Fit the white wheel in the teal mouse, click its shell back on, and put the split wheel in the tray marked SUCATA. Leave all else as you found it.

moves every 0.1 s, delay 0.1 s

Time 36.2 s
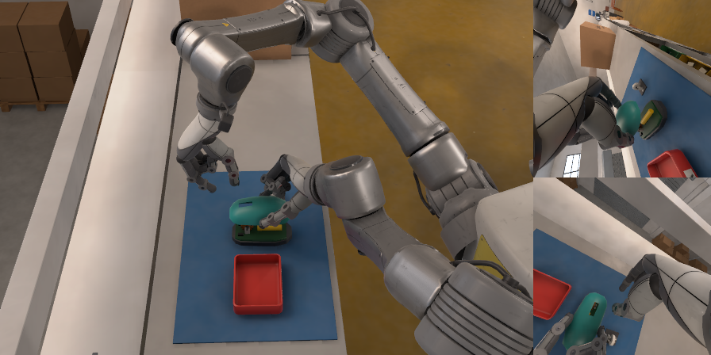C542 R478695462540591496409541509015t515529634i517572635m507547580r489543571e534657528 L499703453434575502504506400034t513486634i516421635m507452567r489454560e554638346

R507503495501499502500 L513499472t499468493
R513508490501497505500 L516499465t499468493
R519512486501496509500 L515499467t499468493i505532490
R524516484501495511500 L513500474t499468493
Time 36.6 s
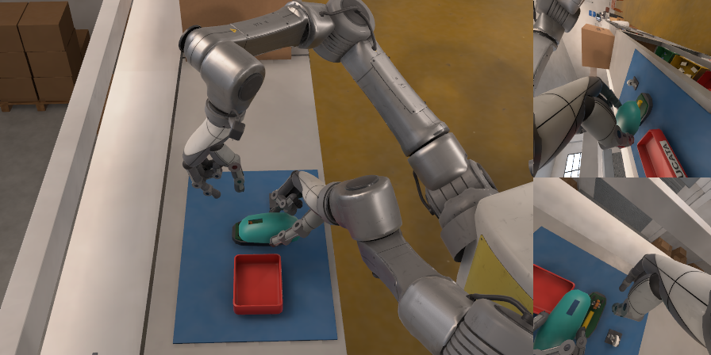C542 R482699458534594498406534506015t515528634i517572635m507547580r489543571e535658530 L504703440433574502504507400034t513486634i516421636m507452567r489454560e557639332

R523515486500495510500 L508500486t499467493e507496490
R517512489500496507500 Lt499468493e505496499
R510507493500498504500 Lt499468493
R505502497 L501500499t499468493
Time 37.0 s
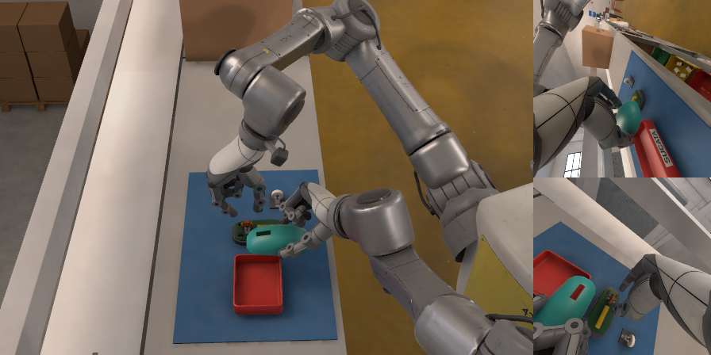C542 R489705454523597501403523501015t515528634i517572635m507547580r489543571e537660532 L506703437433575502504506400034t513486634i517421636m507452567r489454560e559638330

Lt499468493
R502499499 Lt499468493
Lt499468493
Lt499468493
Lt499468493
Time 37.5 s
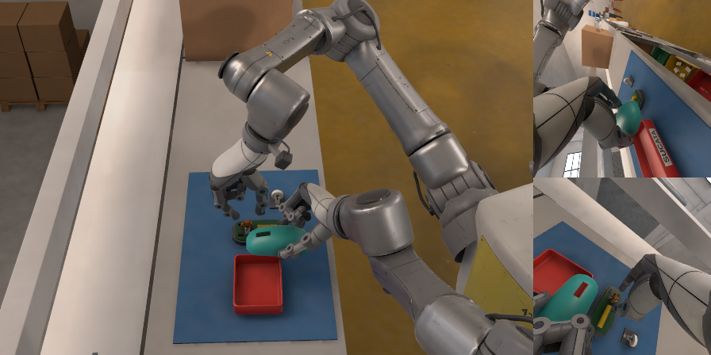C542 R489705453523597500403523501015t515528634i517572635m507547580r489543571e537660532 L506703437434575502504506400034t513486634i517421636m507452567r489454560e559638330

R501505499 Lt499468493
R500512500 Lt499468493
R500515500 Lt499468493
R500515500 Lt499468493
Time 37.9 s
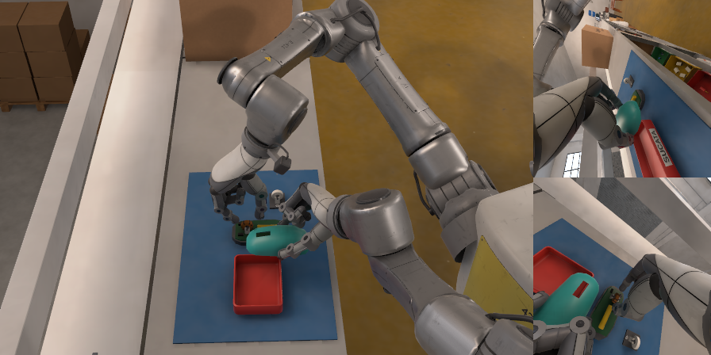C542 R488710453523597500403523501015t515528634i517572635m507547580r489543571e537661533 L506703437434575502504506400034t513486634i517421636m507452567r489454560e559638330

R501510500 Lt499468493
Lt498468493
Lt498468493
Lt498468493
Rt500502500i499501501 Lt498468493
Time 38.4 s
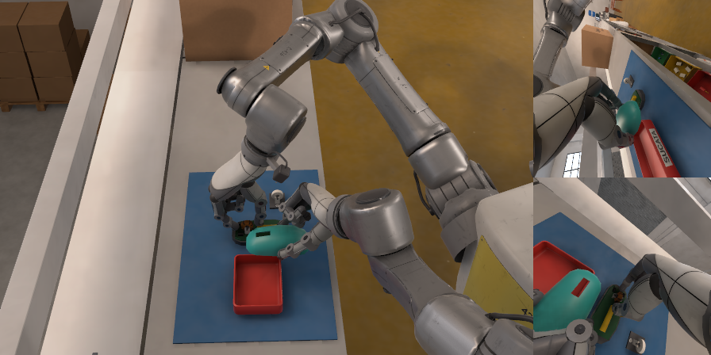C542 R488712454523597500403523501015t515528634i517572635m507547580r489543571e537661533 L506703437434575502504506400034t513486634i517421636m507452567r489454560e559638330

Rt501505500i500498501 Lt498468493
Rt501505500i500496500 Lt498468493
Rt501505500i501493500 Lt498468493
Rt500500499i500497500 Lt498468493
Rt500504499i500495499m500500499r500500499 Lt498468493
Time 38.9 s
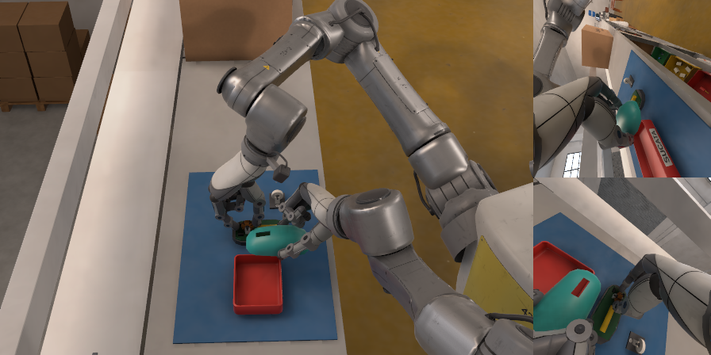C542 R488712454523597500403523501008t516533634i517569636m507547580r489543571e537661533 L506703437434575502504506400034t513486634i517421636m507452567r489454560e559638330

Rt500506498i500494497m500500497r500500497 Lt498468493
R501493499i501494498m500500496 Lt498468493
R501485499t500507498i501494498r500500497 Lt498468493
R502481499t501507499i501495499m500500497r500500497 Lt498468493
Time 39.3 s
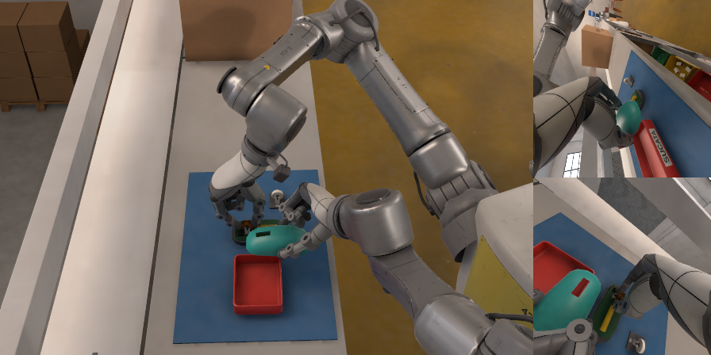C542 R488710454523597500403523501007t516534634i517567635m507547577r489543568e537661533 L506703437434575502504506400034t513486634i517421636m507452567r489454560e559638330

R502482499t500506499m500500497r500500497 Lt498468493
R502487499t500506499m500500497r500500497 Lt498468493
R501493500t500506498m500500497r500501497 Lt498468493
Lt498468493
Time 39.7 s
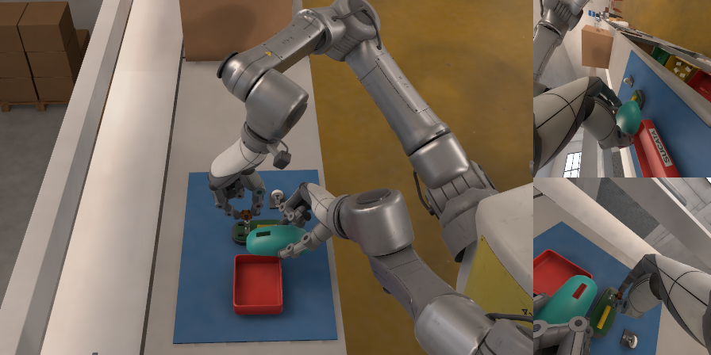C542 R488704453523597500403523501007t516535634i517568635m507547573r490544564e537659532 L506703437434575502504506400034t513486634i517421636m507452567r489454560e559638330

Rt500506498m500501497 Lt498468493
R502499499t500506499r500501499 Lt498468493
Lt498468493
Lt498468493
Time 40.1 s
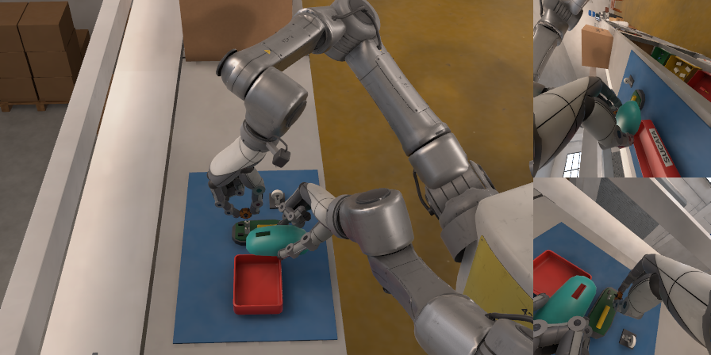C542 R488704453523597500403523501007t516535634i517568635m507548570r489545562e537659532 L506703437434575502504506400034t513486634i517421636m507452567r489454560e559638330

Lt498468493 B500500493
Lt498468493 B500500477
Lt498468493 B500500460
Lt498468493 B500500446
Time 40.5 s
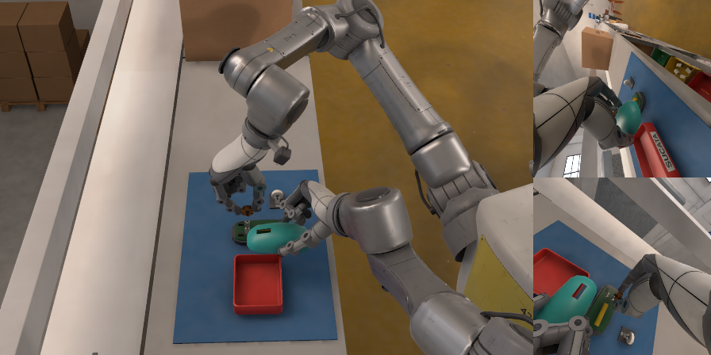C542 R490704459523597500403523505007t516535634i517568635m507548570r489545562e545659537 L507703442434575505500506400034t513486634i517421636m507452567r489454560e554638334

Lt498468493 B500500437
Lt498468493 B500500436
Lt498468493 B500500440
Lt498468493 B500500450
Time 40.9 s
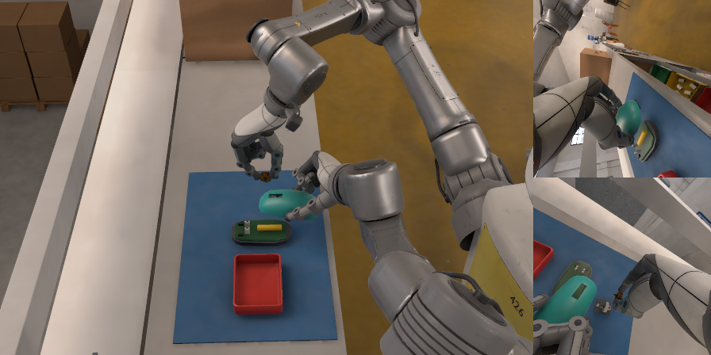C542 R500704483523597495405523522007t516535634i517568635m507548570r489545562e567659550 L513703463436575516482506402034t513486634i517421636m507452567r489454560e540638348

Lt498468493 B500500465
Lt498468493 B500500484
Lt498468493
Lt498468493
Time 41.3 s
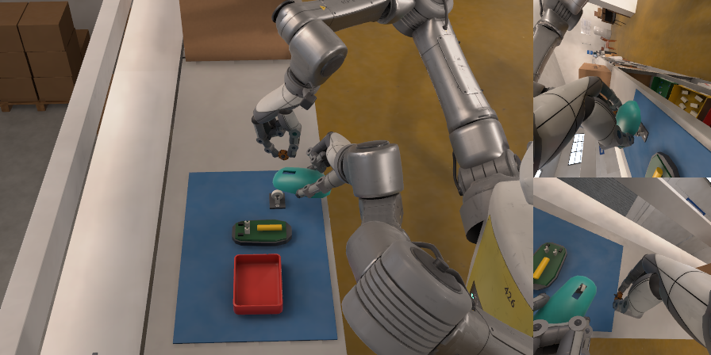C542 R506704493522597493408523530007t516535634i517568635m507548570r489545562e576659553 L517703472437575522474506404034t513486634i517421636m507452567r489454560e535638353

Lt498468493
Lt498468493
Lt498468493
Lt497468493
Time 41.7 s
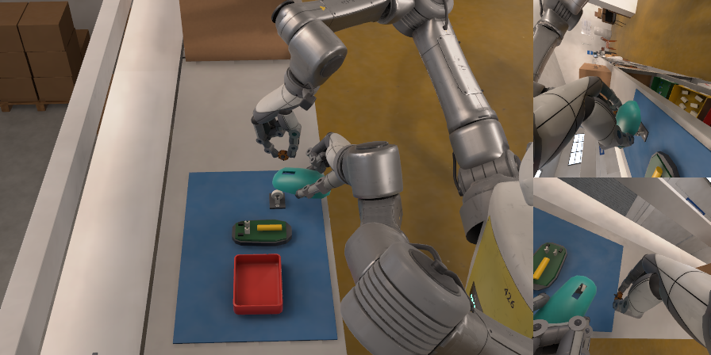C542 R506704493522597493408523530007t516535634i517568635m507548570r489545562e576659553 L517703472437575522474506404034t513486634i517421636m507452567r489454560e535638353

Lt497468493
Lt497468493
Lt497468493
Lt497468493
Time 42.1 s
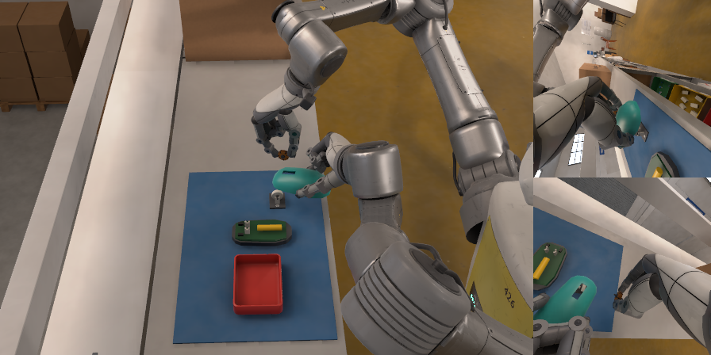C542 R506704493522597493407523530007t516535634i517568635m507548570r489545562e576659553 L517703472437575522474506404034t513486634i517421636m507452567r489454560e535638353

Lt497468493e496505500
Lt497468493e488514498
Lt497468493e482523496
Rt500506498 Lt497468493e479527496
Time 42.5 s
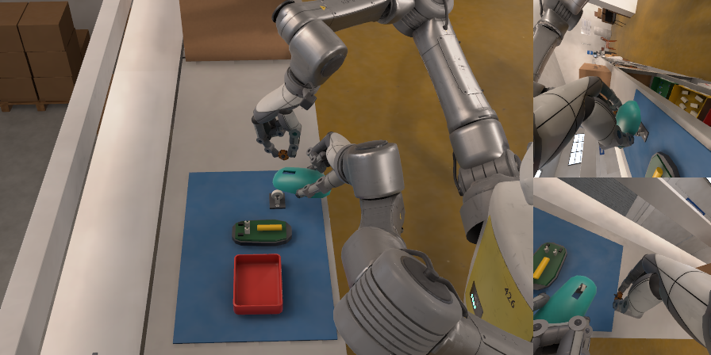C542 R506704493522597493407523530007t516535634i517568635m507548570r489545562e576659553 L517703472437575522474506404034t513486634i517421636m507452567r489454560e531643352

R499499503500501500500 L499500499500498500500t497468493e483524500
R494499513500504500500 L496500500500495500500t497468493e490514504
R489499526500507500500 L491501502500491501500t497468493e496505509
R483499538500509500500 L485501503500487501500t497468493
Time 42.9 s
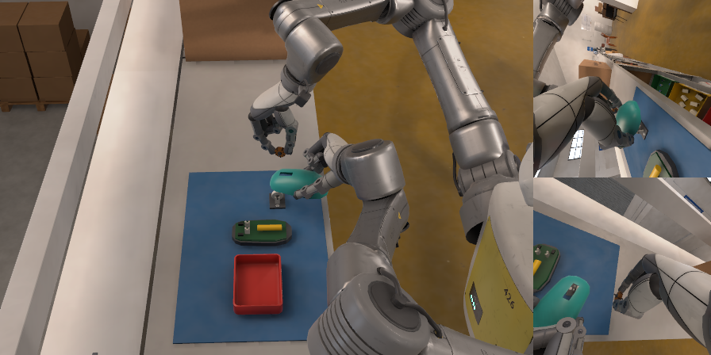C542 R502704501522597491410523536007t516535634i517568635m507548570r489545562e577661554 L514704472435575516483506402034t513486634i517421636m507452567r489454560e527649353

R479499545501511500500 L481502504500484500500t497468493
R477499546501512500500 L480502503500483500500t497468493
R480499540501510501500 L480502502500482500500t497468493
R485499531501508501500 L479502502500482501500t497468493
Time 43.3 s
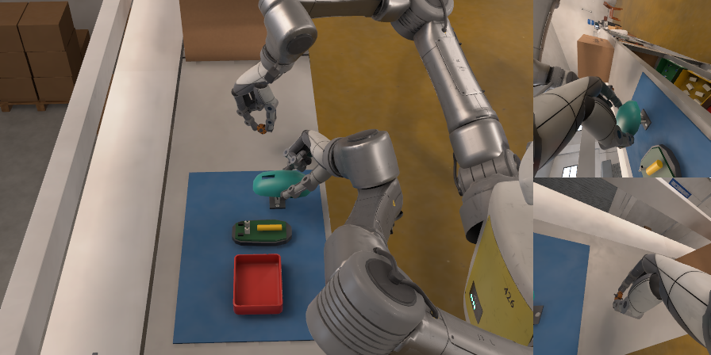C542 R493704517521597488416524549007t516535634i517568635m507548570r489545562e577663556 L505705473434575501505506400034t513486634i517421636m507452567r489454560e527648361

R491499520501505501500 L479502503500482501500t497468493
R496499508501503501500 L479502503500482500500t497468493
L479502503500482500500t497468493e506497528
R502498498t500506498 L478502503500482501500t497468493
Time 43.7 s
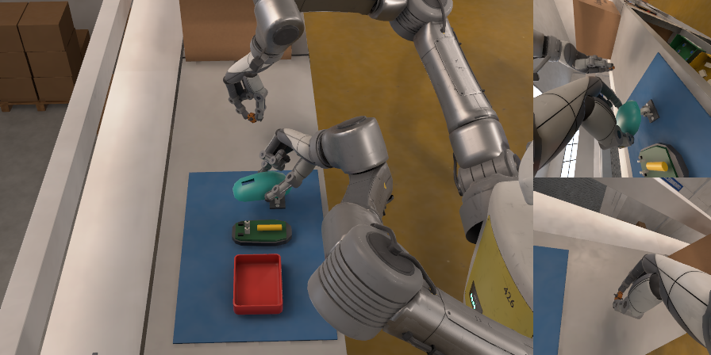C542 R490704523520597488419523553007t516535634i517568635m507548570r489545562e577663556 L496706474437576483531505405034t513486634i517421636m507452567r489454560e529647371

Rt500506498 L478502503500482501500t497468493
Rt500506499 L478502504499482501500t497468493
Rt500506499 L478504504499482501500t497468493
Rt500506499 L478506503500483501500t497468492
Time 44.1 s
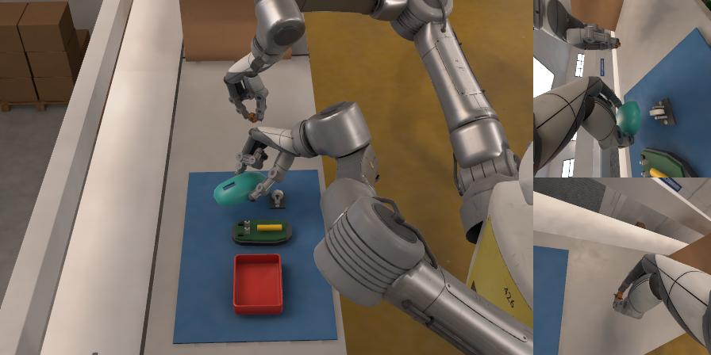C542 R490704523519597488419523553007t516535634i517568635m507548570r489545562e577663556 L486708475443575466555504417034t513486634i517421636m507452567r489454560e531649383

Rt500507498 L479510502500486501500t497468492
Rt500506498 L483514501500490501500t497468493e493522518
Rt500506498 L488517501500494500500t497468493e489526511
L492516500t497468493
